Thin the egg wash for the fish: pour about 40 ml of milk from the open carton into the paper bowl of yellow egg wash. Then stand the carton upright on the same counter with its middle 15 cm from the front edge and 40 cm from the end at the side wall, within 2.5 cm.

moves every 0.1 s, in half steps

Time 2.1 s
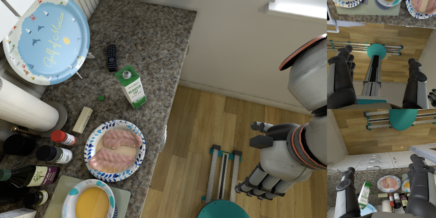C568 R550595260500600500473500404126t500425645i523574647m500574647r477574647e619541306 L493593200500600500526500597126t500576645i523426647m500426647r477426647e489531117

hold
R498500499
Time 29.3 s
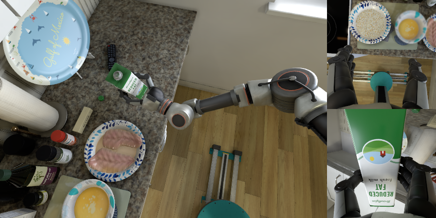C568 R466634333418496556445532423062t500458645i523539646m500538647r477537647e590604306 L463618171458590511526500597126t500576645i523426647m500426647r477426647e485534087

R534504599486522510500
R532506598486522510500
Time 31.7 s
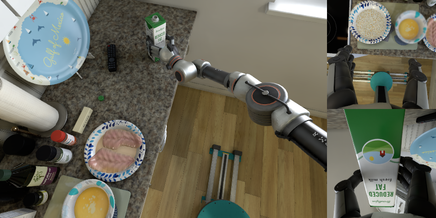C568 R489647400444500583417500444062t500458645i523538646m500537647r477536647e574611299 L464618171458590511526500597126t500576645i523426647m500426647r477426647e485534087

hold
Rt500512499m500492499r500492499
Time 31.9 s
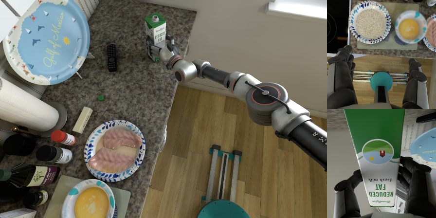C568 R489647400444500583417500444062t500458645i523538646m500537647r477536647e574611299 L464618171458590511526500597126t500576645i523426647m500426647r477426647e485534087

R500502500t500505500i500498500m500497500r500497500
R500504500t500499500i500501500m500501500r500501500
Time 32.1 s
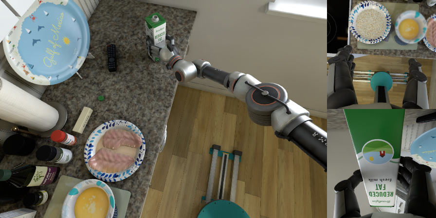C568 R489647400444500583417500444063t500457645i523539646m500538647r477537647e574611299 L464618171458590511526500597126t500576645i523426647m500426647r477426647e485534087

Rt500499500r500501500
Rt500498500i500502500m500502500r500501500
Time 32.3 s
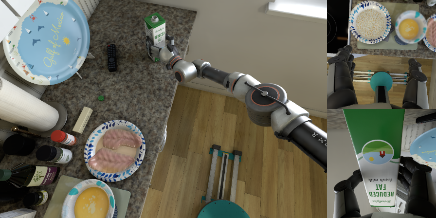C568 R489647400444500583417500444066t500456645i523540646m500539647r477539647e574611298 L464618171458590511526500597126t500576645i523426647m500426647r477426647e485534087

Rt500498500i500502500m500502500r500502500
Rt500496500i500505500m500505500r500505500
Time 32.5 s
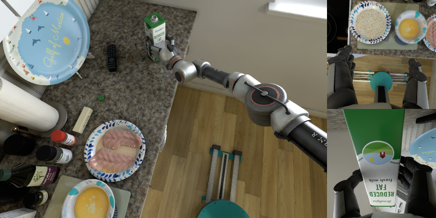C568 R489648400444500583417500444068t500455645i523541646m500541647r477540647e574611298 L464618171458590511526500597126t500576645i523426647m500426647r477426647e485534087

Rt500491500i500510500m500511500r500513500
Rt500486500i500514500m500515500r500520499
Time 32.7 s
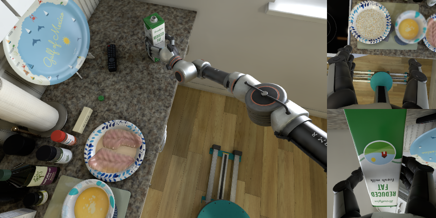C568 R489648400444500583417500444079t500450645i523547647m500547647r477548647e574611298 L464618171458590511526500597126t500576645i523426647m500426647r477426647e485534087

Rt500485500i500517500m500517500r500521499
Rt500486500i500515500m500516499r500516499
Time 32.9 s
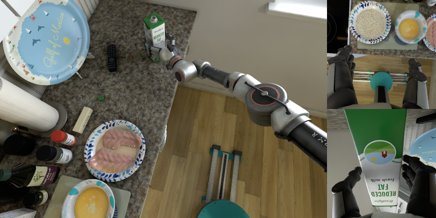C568 R489648400444500583417500444099t500442645i523558647m500558647r477561647e574611298 L464618171458590511526500597126t500576645i523426647m500426647r477426647e485534087

Rt500489500i500511500r500508500
Rt500492500r500502500
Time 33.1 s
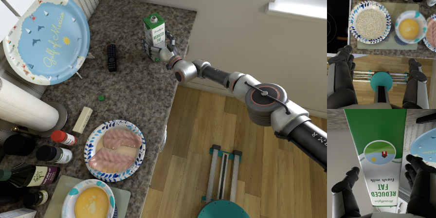C568 R489648400444500583417500444112t500435645i523565647m500565647r477566646e574611298 L464618171458590511526500597126t500576645i523426647m500426647r477426647e485534087

Rm500502500
Rt500498500
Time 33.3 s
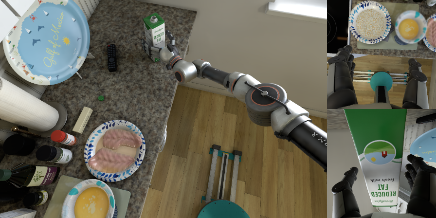C568 R489648400444500583417500444115t500433645i523566647m500566646r477566647e574611298 L464618171458590511526500597126t500576645i523426647m500426647r477426647e485534087

hold
hold
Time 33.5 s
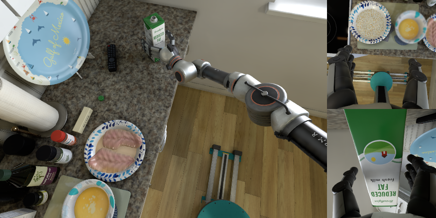C568 R489648400444500583417500444116t500432645i523566647m500566647r477566647e574611298 L464618171458590511526500597126t500576645i523426647m500426647r477426647e485534087

hold
R501500498
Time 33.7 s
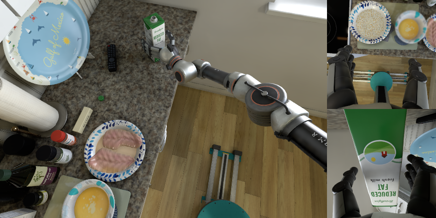C568 R489648400444500583417500444116t500432645i523566647m500566647r477566647e574611298 L464618171458590511526500597126t500576645i523426647m500426647r477426647e485534087

hold
R503500499
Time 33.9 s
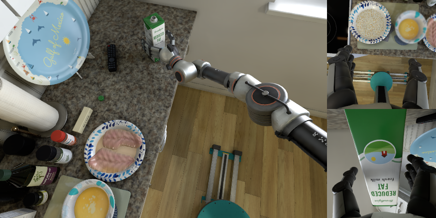C568 R489647400445500583417500445116t500432645i523566647m500566647r477566647e574611299 L464618171458590511526500597126t500576645i523426647m500426647r477426647e485534087

R504500495
R506498489
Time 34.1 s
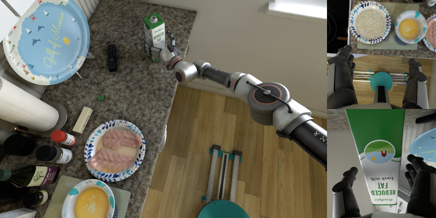C568 R489648399444500583417500444116t500432645i523566647m500566647r477566647e576611299 L464618171458590511526500597126t500576645i523426647m500426647r477426647e485534087

R515496480
R522496469
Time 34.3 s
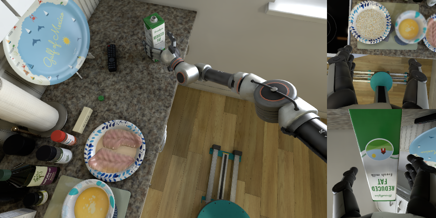C568 R491647396445500583417500445116t500432645i523566647m500566647r477566647e580611301 L463618171458590511526500597126t500576645i523426647m500426647r477426647e485534087

R530492457
R536488446
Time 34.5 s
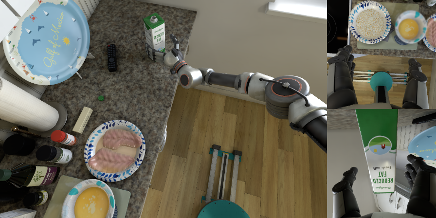C568 R495646391445500583417500445116t500432645i523566647m500566647r477566647e589609303 L464618171458590511526500597126t500576645i523426647m500426647r477426647e485534087

R543482436
R548478429
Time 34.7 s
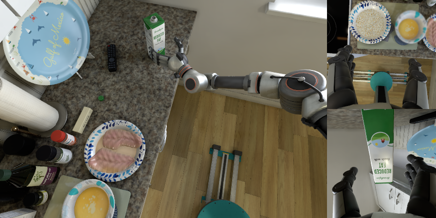C568 R500644384445501583417500445116t500432645i523566647m500566647r477566647e598606306 L464618171458590511526500597126t500576645i523426647m500426647r477426647e485534087

R545478430
R541480437
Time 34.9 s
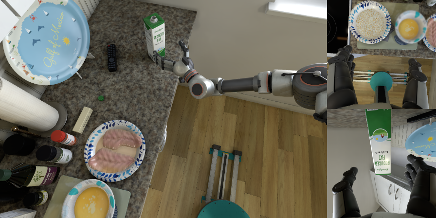C568 R505642376445500583417500445116t500432645i523566647m500566647r477566647e606601308 L464618171458590512526500597126t500576645i523426647m500426647r477426647e485534087

R529486455
R517492472
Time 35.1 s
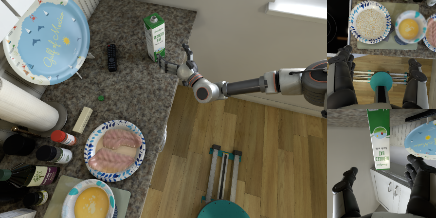C568 R508640371445500583417500445116t500432645i523566647m500566647r477566647e610598309 L464618171458590512526500597126t500576645i523426647m500426647r477426647e485534087

R509496486
hold
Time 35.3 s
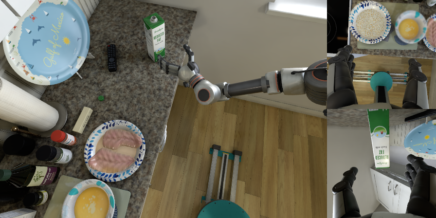C568 R508640370444500583417500444116t500432645i523566647m500566647r477566647e611597309 L464618171458590511526500597126t500576645i523426647m500426647r477426647e485534087

hold
hold
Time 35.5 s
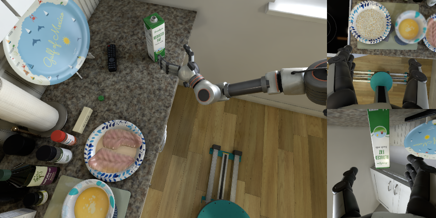C568 R508640370444500583417500444116t500432645i523566647m500566647r477566647e611597309 L464618171458590511526500597126t500576645i523426647m500426647r477426647e485534087

hold
hold
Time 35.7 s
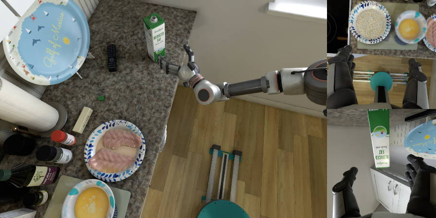C568 R508640370444500583417500444116t500432645i523566647m500566647r477566647e611597309 L464618171458590511526500597126t500576645i523426647m500426647r477426647e485534087

hold
hold
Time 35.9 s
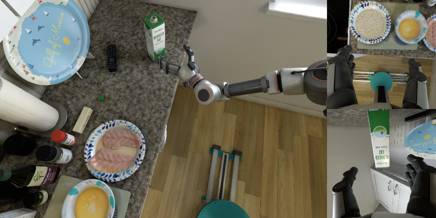C568 R508640370444500583417500444116t500432645i523566647m500566647r477566647e611597309 L464618171458590511526500597126t500576645i523426647m500426647r477426647e485534087

hold
hold
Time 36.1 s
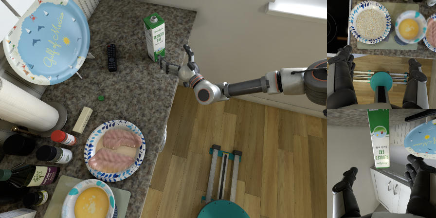C568 R508640370444500583417500444116t500432645i523566647m500566647r477566647e611597309 L464618171458590511526500597126t500576645i523426647m500426647r477426647e485534087

hold
hold
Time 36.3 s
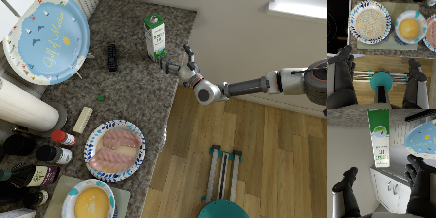C568 R508640370444500583417500444116t500432645i523566647m500566647r477566647e611597309 L464618171458590511526500597126t500576645i523426647m500426647r477426647e485534087

hold
hold
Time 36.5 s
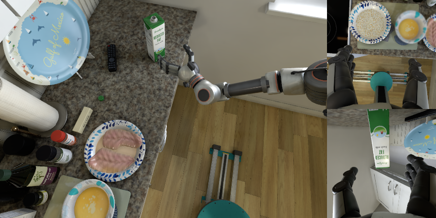C568 R508640370444500583417500444116t500432645i523566647m500566647r477566647e611597309 L464618171458590511526500597126t500576645i523426647m500426647r477426647e485534087

hold
hold
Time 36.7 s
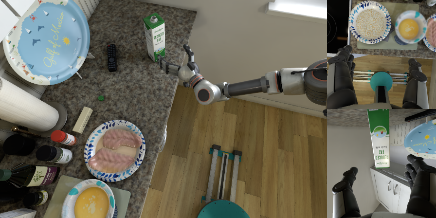C568 R508640370444500583417500444116t500432645i523566647m500566647r477566647e611597309 L464618171458590511526500597126t500576645i523426647m500426647r477426647e485534087

done
